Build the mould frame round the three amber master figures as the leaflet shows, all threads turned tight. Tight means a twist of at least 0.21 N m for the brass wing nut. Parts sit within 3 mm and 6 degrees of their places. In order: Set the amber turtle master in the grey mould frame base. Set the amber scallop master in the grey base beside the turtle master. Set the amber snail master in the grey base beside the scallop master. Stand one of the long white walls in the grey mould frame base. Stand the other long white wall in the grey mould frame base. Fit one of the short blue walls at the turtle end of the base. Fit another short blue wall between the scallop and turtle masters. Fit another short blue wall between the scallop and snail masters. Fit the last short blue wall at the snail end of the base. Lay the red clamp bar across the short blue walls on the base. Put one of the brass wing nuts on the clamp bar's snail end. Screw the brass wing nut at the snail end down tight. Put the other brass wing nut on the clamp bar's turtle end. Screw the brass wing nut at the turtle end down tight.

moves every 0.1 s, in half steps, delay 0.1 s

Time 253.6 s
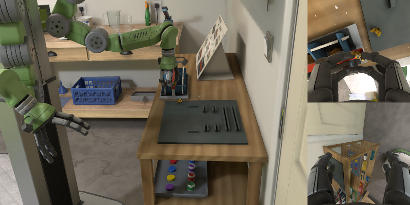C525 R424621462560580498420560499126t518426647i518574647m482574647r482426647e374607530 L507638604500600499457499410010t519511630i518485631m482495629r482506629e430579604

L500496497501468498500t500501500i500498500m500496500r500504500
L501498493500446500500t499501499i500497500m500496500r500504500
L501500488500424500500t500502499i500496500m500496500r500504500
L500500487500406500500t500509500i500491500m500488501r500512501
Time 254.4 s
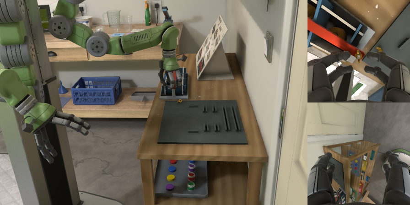C525 R424621462560580498420560499126t518426647i518574647m482574647r482426647e374607530 L508638601500600501553500415037t519525631i518472631m482477630r482524630e431584604

L512498491500392500500
L514500495500390500500t500500499m500500501r500499500
L514500498500390500500r500499500
L514498501498392499500
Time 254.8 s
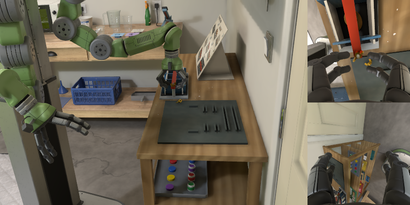C525 R424621462560580498420560499126t518426647i518574647m482574647r482426647e374607530 L511638599499600501598501482037t518526631i518473631m482473630r482527630e435587603

L514498505500392500500i500501500
L511498509500390500500
L510498510500390500500
L507498513500392500500
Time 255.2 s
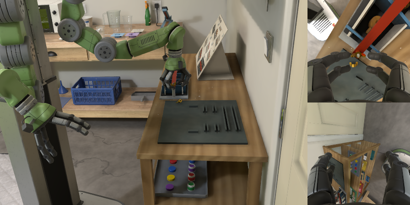C525 R424621462560580498420560499126t518426647i518574647m482574647r482426647e374607530 L514638599499600500580501560037t518526630i518474631m482474631r482526630e439590603

L506498515500392500500
L502500517501392498500
L498500516500392500500
L495498516500392500500
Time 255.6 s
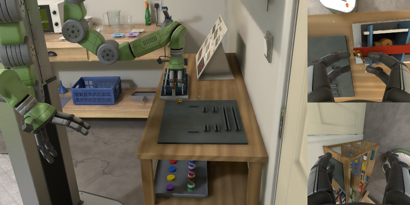C525 R424621462560580498420560499126t518426647i518574647m482574647r482426647e374607530 L516638602500600500510500600036t518526630i518474631m482474631r482526630e441593604

L493498515500392500500
L489500514500390500500
L486498512500390500500e490508503
L485498509500392500500
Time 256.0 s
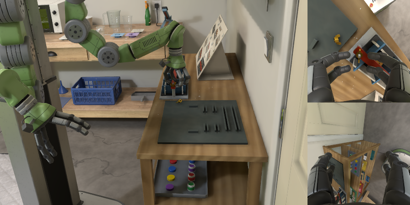C525 R424621462560580498420560499126t518426647i518574647m482574647r482426647e374607530 L515638606500600499433500574036t518526630i518474631m482474631r482526630e441596605

L484500505500392500500
L485500503500402500500
L486498502500418500500
L490498500500440500500
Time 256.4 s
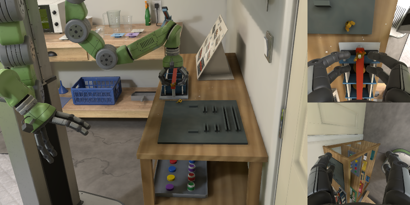C525 R424621462560580498420560499126t518426647i518574647m482574647r482426647e374607530 L512638607500600500400500504036t518526630i518474631m482474631r482526630e438599605

L493500499500462500500
L496500499500480500500
L497498500500490500500
L497498500
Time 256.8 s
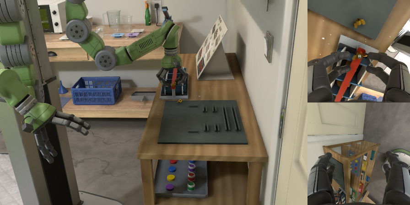C525 R424621462560580498420560499126t518426647i518574647m482574647r482426647e374607530 L510638607501600500404500472036t518526630i518474631m482474631r482526630e437600605

hold
hold
L497498500500498500500t500497500i500504499m500504499r500497500
L497498500500496500500t500495500i500505499m500505499r500495500
L497500500500494500500i500505500m500505500
